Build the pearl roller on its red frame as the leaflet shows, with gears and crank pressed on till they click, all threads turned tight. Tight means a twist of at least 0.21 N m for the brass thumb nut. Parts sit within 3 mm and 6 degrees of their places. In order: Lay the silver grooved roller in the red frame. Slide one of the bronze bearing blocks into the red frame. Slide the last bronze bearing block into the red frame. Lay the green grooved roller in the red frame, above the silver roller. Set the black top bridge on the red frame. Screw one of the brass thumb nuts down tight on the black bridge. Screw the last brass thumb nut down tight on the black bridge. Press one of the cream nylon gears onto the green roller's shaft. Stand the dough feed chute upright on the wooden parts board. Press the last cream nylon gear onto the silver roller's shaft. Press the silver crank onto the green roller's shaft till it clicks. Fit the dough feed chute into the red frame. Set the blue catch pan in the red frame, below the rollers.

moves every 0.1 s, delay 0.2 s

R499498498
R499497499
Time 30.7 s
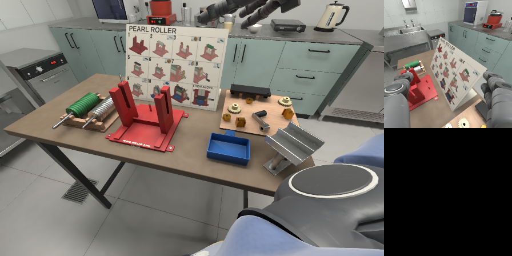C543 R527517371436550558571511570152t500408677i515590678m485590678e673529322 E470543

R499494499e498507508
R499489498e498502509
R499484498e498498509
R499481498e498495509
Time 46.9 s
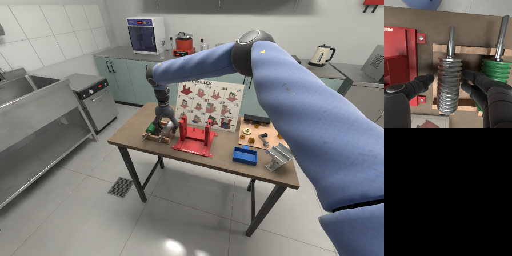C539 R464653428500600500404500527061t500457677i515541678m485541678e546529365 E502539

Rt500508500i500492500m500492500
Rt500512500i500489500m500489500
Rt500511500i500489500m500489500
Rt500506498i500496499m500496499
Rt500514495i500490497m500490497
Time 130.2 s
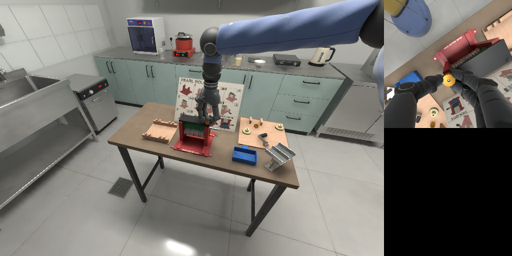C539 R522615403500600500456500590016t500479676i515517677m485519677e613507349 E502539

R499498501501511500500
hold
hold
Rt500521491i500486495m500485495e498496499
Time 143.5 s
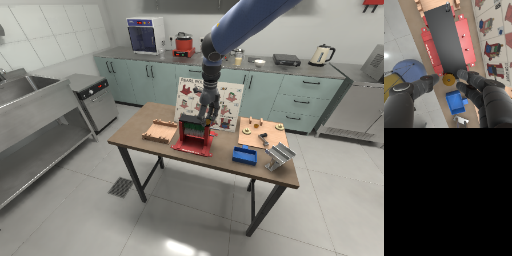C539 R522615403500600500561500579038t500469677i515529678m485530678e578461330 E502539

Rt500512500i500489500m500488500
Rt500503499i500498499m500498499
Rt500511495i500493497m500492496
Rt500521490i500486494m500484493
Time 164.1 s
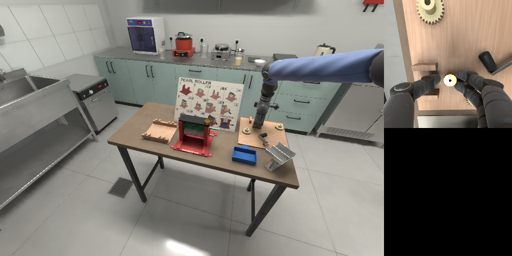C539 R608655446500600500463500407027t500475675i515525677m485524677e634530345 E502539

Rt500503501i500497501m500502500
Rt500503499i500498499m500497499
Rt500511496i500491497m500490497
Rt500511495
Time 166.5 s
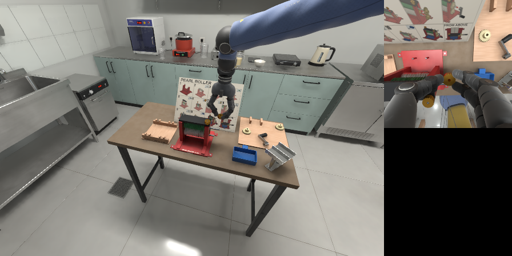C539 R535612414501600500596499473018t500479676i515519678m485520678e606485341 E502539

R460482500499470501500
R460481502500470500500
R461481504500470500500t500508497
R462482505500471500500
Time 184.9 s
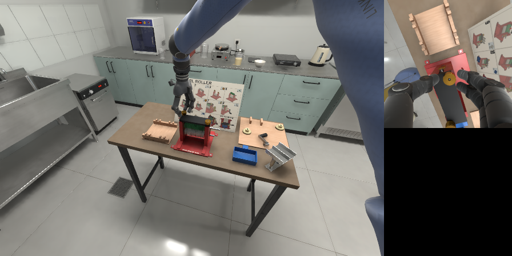C539 R491615423500600500562500579039t500469676i515530678m485531678e548470338 E502539

Rt500503500i500496500m500498500
Rt500511500i500488500m500489500
Rt500511500i500488500
R499499498t500510501i500495500m500489501
Rt500504500i500500499m500496500
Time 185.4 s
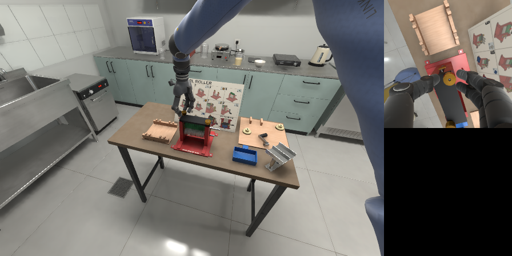C539 R491615423500600500562500579027t500475676i515523678m485525678e548470338 E502539

Rt500503499i500495498m500498499
Rt500512494i500486495m500491496
Rt500516493i500483495m500487495
R499499499500501500500t500517492i500482494m500486495
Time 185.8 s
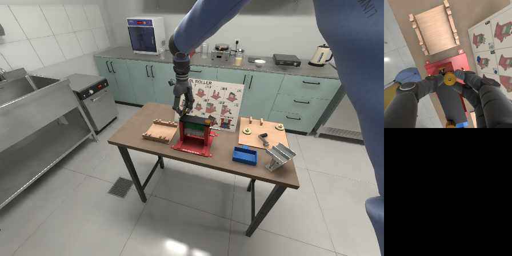C539 R491615423500600500562500579019t500480676i515522678m485521678e548470338 E502539

R499498499500508500500t500517493m500486495e508509508
R499498499500516500500t500515494i500485495m500488496
R500499499500523500500t500518492i500483494m500486495
R499499499500530500500t500517492i500484494
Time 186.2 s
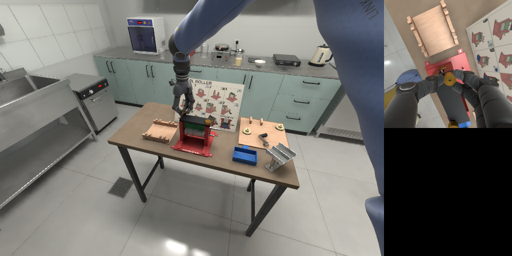C539 R491615423500600500571500571017t500481676i515520678m485520678e551472340 E502539

R499499499500538500500t500518492
R499499499500546500500t500520491i500482493m500485494
R499499499500551500500t500522489i500480492m500483493
R499499499499552500500t500522490i500481493
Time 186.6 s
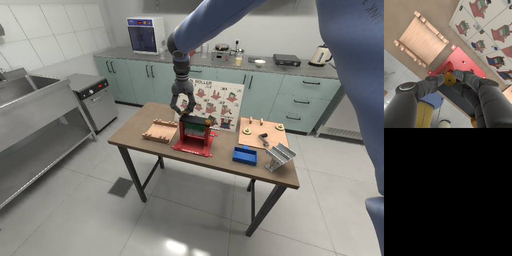C539 R490615423500600500598500522016t500480676i515520678m485519677e558477344 E502539

R500499499499551500500
R500499498500551500500t500523489
R499499498500551500500
R500499498499551500500e507522512
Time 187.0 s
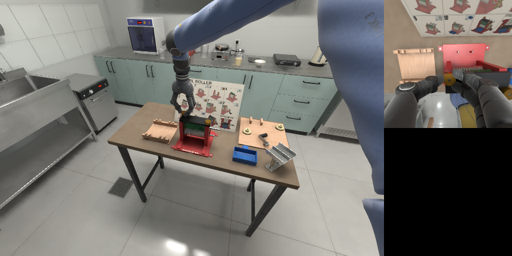C539 R490615424500600500584501446016t500480676i515519678m485519677e565485349 E502539

R499499498499551500500
R499499498500552500500
R499499498500551500500
R499499498500551500500e505520509
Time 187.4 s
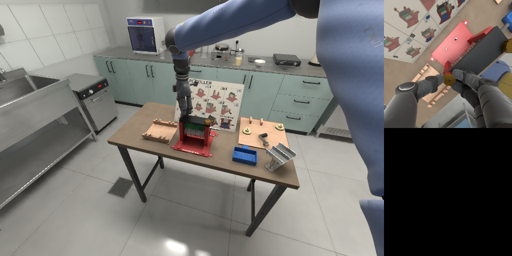C539 R491615424500600500522500402016t500480676i515519678m485519677e571494353 E502539

R499499498500551500500
R499499497499551500500
R499499497499550500500e505520508
R499499498500549500500
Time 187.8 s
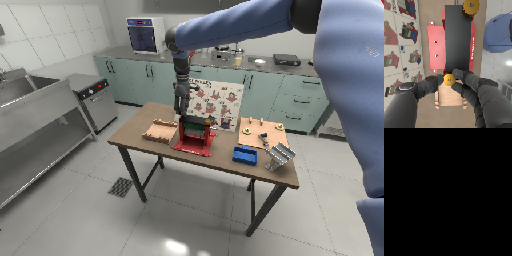C539 R491615424500600500447500415016t500480676i515519678m485519677e575502357 E502539

R498499498500549500500
R498499497500548500500e503518506
R498499498500548500500
R498499498500549500500e502516505
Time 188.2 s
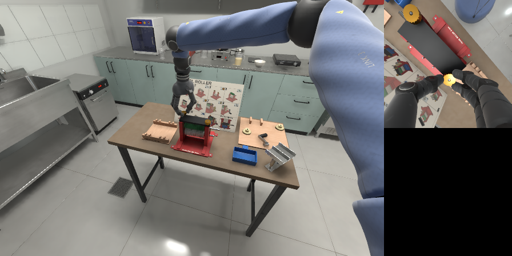C539 R491616424500600500403500474016t500480676i515519678m485519677e577509359 E502539

R498499498500549500500
R498499498500549500500
R498499498500548500500e501514504
R498499498500547500500
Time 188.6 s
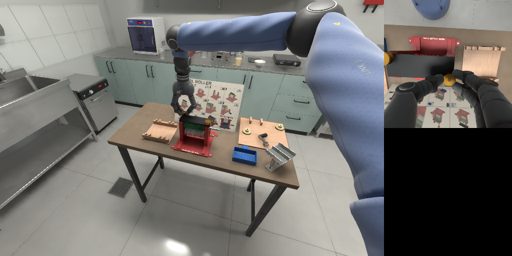C539 R491615423500600500411500547016t500480676i515519678m485519677e579515361 E502539

R498499499500546500500e499508502
R498499499500546500500e498504501
R498499499500542500500e497502501
R499499499500525500500
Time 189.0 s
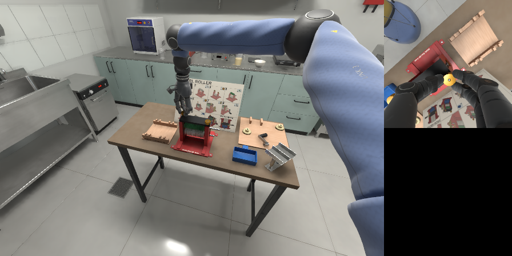C539 R491615423500600500463500593016t500480676i515519678m485519677e579518362 E502539

R499499499
R499499499500501500500
hold
hold
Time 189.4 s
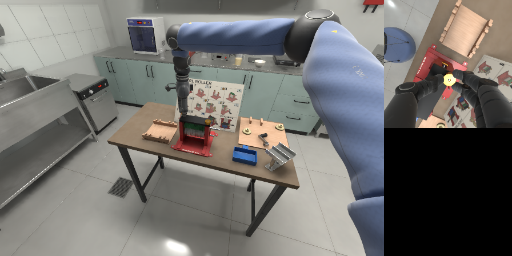C539 R491615423500600500485500599016t500480676i515519678m485519677e580518362 E502539

Rt500516494i500488496m500489496e496497500
R499499499500499500500t500505498i500496499m500497499e495493499
R499499499501497500500t500499500i500501500m500501500e496491498
R499499499501495500500t500498500i500502500m500502500e497495499
R500500499500490500500t500497500i500503500m500503500
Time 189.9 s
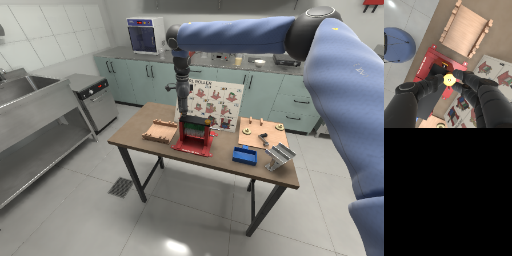C539 R491615423500600500484500599018t500479676i515520678m485519677e579514361 E502539

R499500500500482500500t500496500i500505500m500504500e498503501
R499499500500469500500t500491500i500510499m500509500
R499498499500457499500i500508500
R499497499501452499500t500495500i500505500
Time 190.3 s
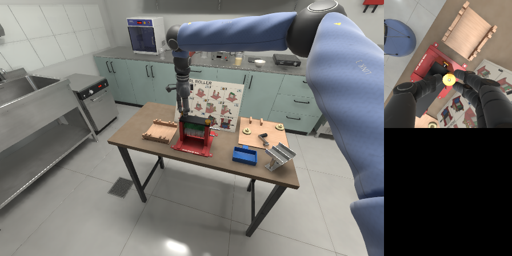C539 R491616423500600500462500593026t500475676i515524678m485523677e579513360 E502539

R499498499500452500500i500501500e494488497
R499499499500451500500
R499498500501451500500e492486496
R499499500500451499500
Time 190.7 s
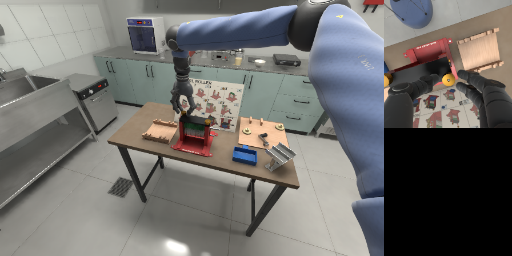C539 R491616423500600500410500545039t500469676i515530678m485530677e577507359 E502539

R499498500500452499500m500500501
R499498500500451500500e492486495
R499499499500450500500
R498498499501449500500
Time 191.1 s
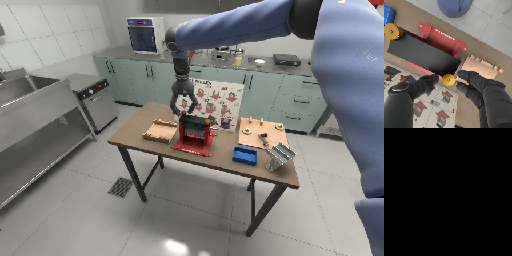C539 R491615424500600500404500471039t500469676i515530678m485530678e574500356 E502539

R498498499501449500500e488484494
R498498499500450500500
R498499499500449500500
R498499499500448500500e485484492
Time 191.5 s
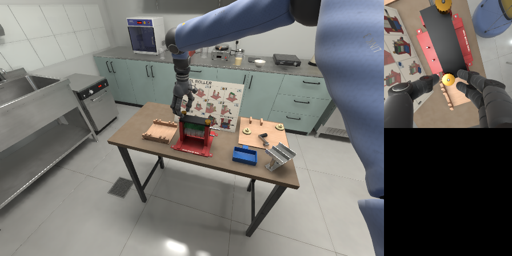C539 R491615424500600500452500412039t500469676i515530678m485530678e569492353 E502539

R498498499501448500500
R498498498501447500500
R498498498500447500500
R499498498500446500500e480484490
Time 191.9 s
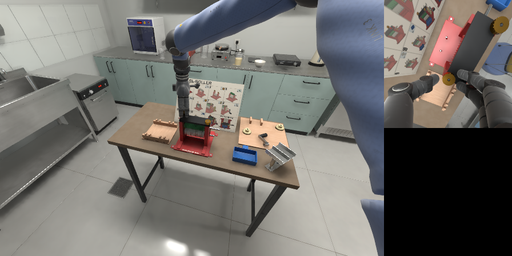C539 R490615424500600500529500404039t500469676i515530678m485530678e563484348 E502539

R498498498501446500500
R499498498501447500500
R499499497500447500500
R499498498500447500500
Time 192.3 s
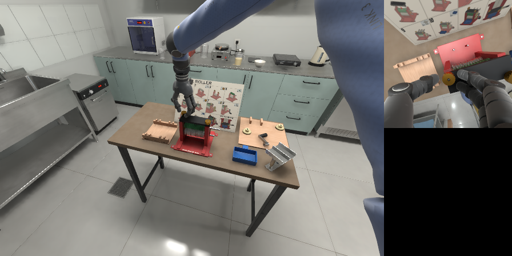C539 R490615424500600500590500457039t500469676i515530678m485530678e555476343 E502539

R499499498500449500500
R500498498501453500500e489496496
R500499498501453500500e498501501
R500498499500454500500e501504503
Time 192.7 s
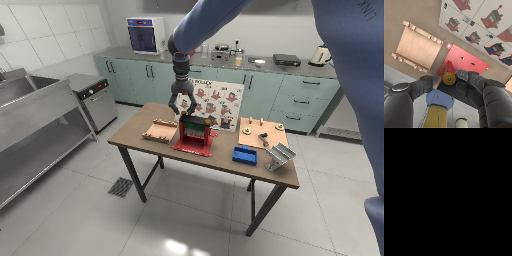C539 R490615423500600500594500534039t500469676i515530678m485530678e548470339 E502539

R500499499500461500500e500505504
R499499499500480500500
R499498499500494500500
hold
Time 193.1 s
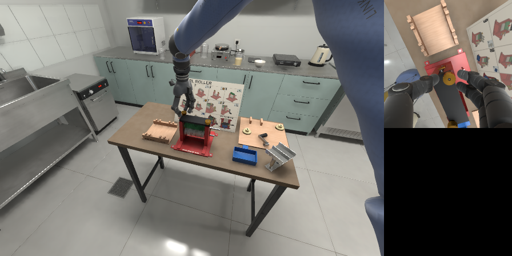C539 R491615423500600500557500582039t500469676i515530678m485530678e548470339 E502539

hold
Rt500506501i500494501m500493500
Rt500511501i500489501m500487500
Rt500511500i500488500m500488500
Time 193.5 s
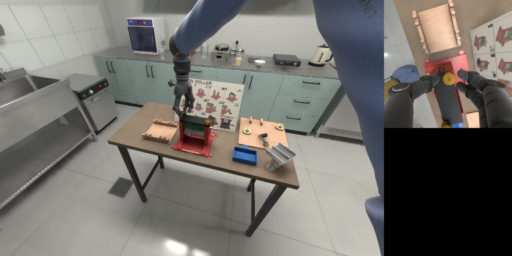C539 R491615423500600500555500583037t500470676i515529678m485529678e548470339 E502539

Rt500506498i500495498m500495498
Rt500514495i500489496m500489496
Rt500522490i500483493m500483493
R498498499500504500500t500526488i500479492m500480492e503507506
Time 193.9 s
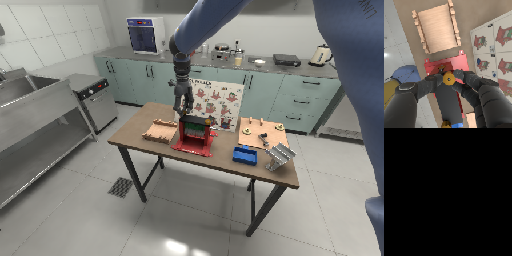C539 R491615423500600500556500583019t500479676i515521678m485519677e548470339 E502539

R498498499500512500500i500479492e509511509
R498498500500520500500
R498499500500526500500m500482493
R498499499500533500500t500524489i500480492
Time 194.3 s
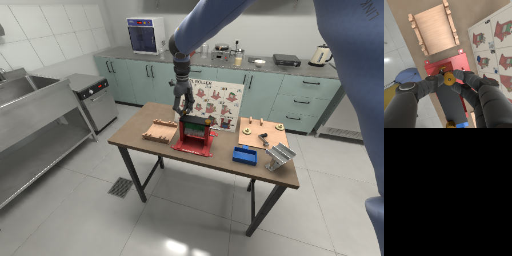C539 R491615423500600500569500573015t500480676i515520678m485517677e552473341 E502539

R498499500500543500500
R498499500500549500500
R499499500500552500500
R499499500500552500500t500523490i500481493m500484494
